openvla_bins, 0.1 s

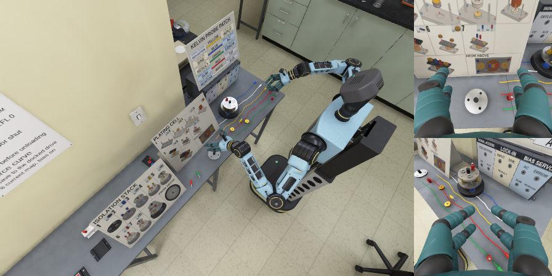R 413 -349 1334, -78 30 55, -3 -90 44, 26, tips 19 -21 131, 19 21 131, -19 21 131, -19 -21 131. L 50 13 1180, -56 -21 80, 69 -65 32, 112, tips 19 66 131, 19 -66 131, -19 -66 131, -19 66 131. Base. Camera 2067, -1 -45 -89

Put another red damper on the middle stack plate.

141 128 137 127 128 126 60 128 128 128 128 128 128 128 128 128 128 128 128 128 128 128 128 128 128 255 128 128 128 128 128 128 128 128 128 128 128 128 128 128 128
